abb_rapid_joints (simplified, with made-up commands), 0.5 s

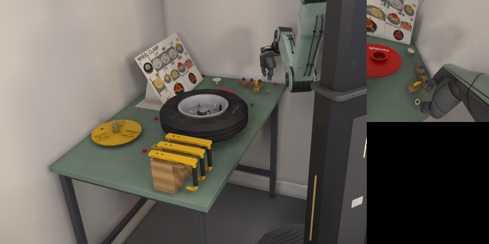R joints 26 17 92 10 -74 -16, 642 -212 846, -1 1 -100, 99 -17 -1, 17, tips 19 31 149, 20 82 150, 8 52 90, -13 48 79. Torso joints 669. Base. Camera -956 907 1647, 82 -33 -47, -42 -91 -8
MoveAbsJ [25.8,16.6,92.0,10.1,-73.6,-15.9], v10, fine, tool0;
g_MoveTo 17.3;
Set_thumb [19.0,30.6,148.8];
Set_index [20.3,81.5,150.1];
Set_middle [8.1,52.5,89.6];
Set_ring [-13.5,48.4,79.3];
Set_torso [668.6];
Set_base [0.0,0.0,0.0];

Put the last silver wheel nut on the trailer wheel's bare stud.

MoveAbsJ [26.8,16.6,82.4,11.8,-63.9,-19.7], v150, fine, tool0;
g_MoveTo 16.9;
Set_thumb [19.2,30.6,148.8];
Set_index [20.1,81.3,150.0];
Set_middle [8.0,52.4,89.6];
Set_ring [-13.5,48.6,79.1];
